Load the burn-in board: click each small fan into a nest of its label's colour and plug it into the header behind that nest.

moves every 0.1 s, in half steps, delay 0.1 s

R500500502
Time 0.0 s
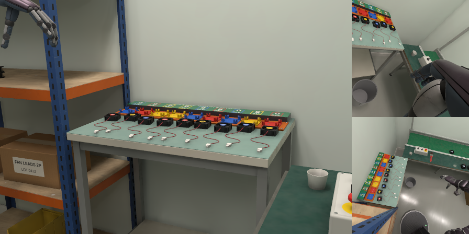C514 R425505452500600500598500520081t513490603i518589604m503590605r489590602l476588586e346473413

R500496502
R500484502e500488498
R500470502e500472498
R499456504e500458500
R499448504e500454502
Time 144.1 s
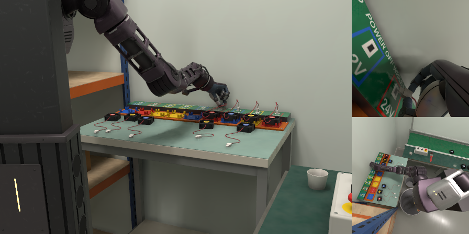C514 R548581611552584484546489588003t515528590i516549592m505538553r491536547l482535543e491540535

R500502498
R498502500
R496502499
R496502501
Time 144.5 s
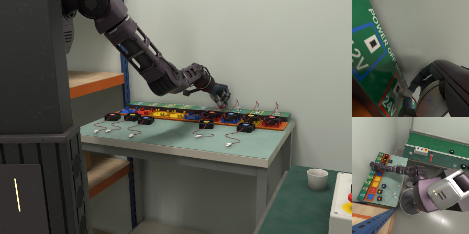C514 R548582611551584483545490589003t515528590i516549592m505538553r491536547l482535543e491540535

hold
hold
hold
R496500501
R493500503
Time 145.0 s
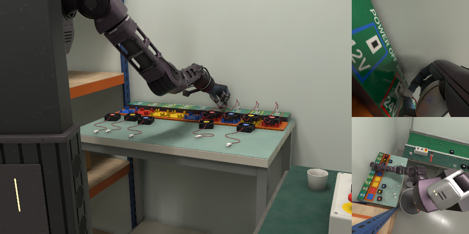C514 R548582611551584483545490589003t515528590i516549592m505538553r491536547l482535543e491540535

R491498502
R487496504
R487496504
R485498505
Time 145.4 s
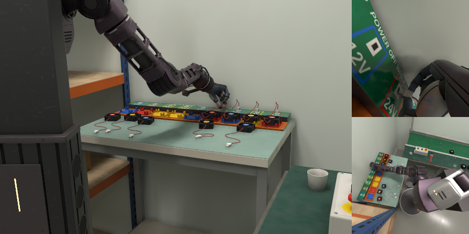C514 R547581611551584483545490589003t515528590i516549592m505538553r491536547l482535543e491540535

R485500505
R485502505
hold
R496502501
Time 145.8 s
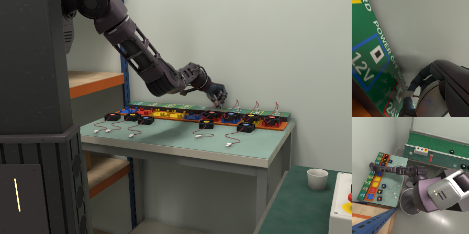C514 R545581612551584483545490589003t515528590i516549592m505538553r491536547l482535543e490540536

R498504500
hold
hold
hold
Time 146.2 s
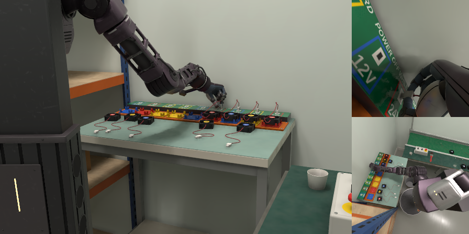C514 R545581613551584483545490589003t515528590i516549592m505538553r491536547l482535543e489540536

Rt503507497
hold
hold
hold
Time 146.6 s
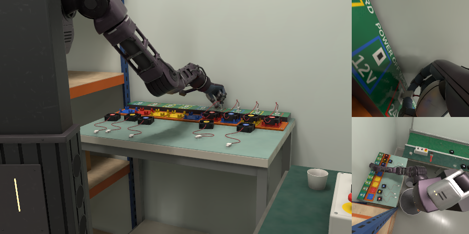C514 R545581613551584483545490589003t516528590i516549592m505538553r491536547l482535543e490540536

R500502498507502507500
R502502498511502515500t502514493i502487491m500499501r500500501l500500501
Rt503522487i504480484
R500502498503500505500t504524484i505478481
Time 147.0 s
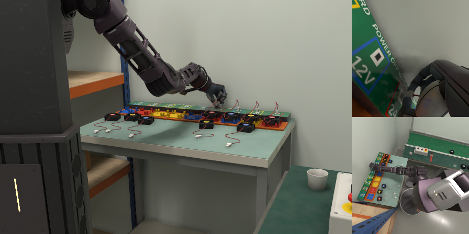C514 R545582612546588487547489588003t516528590i516549592m505538553r491536547l482535543e490540535

Rt503525484i505477481
R498504500m500501499r500500499l500500499
R498510500502500498500t503525483
R498514500
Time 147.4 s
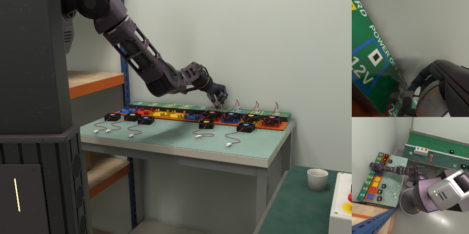C514 R545582612545588488546488588003t515528590i515549592m505538553r492536547l481535543e490540535

R498518498502500498500
R498518498502500498500
R498518498
R498514498502500500500
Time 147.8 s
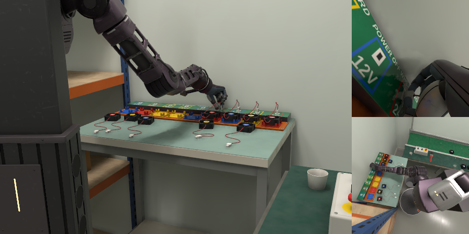C514 R545583612546588490546486588003t515529590i515550593m505538553r492536547l481535543e490541534

R498516498
R498514498i506475479r500501500
R500510498
R500504498
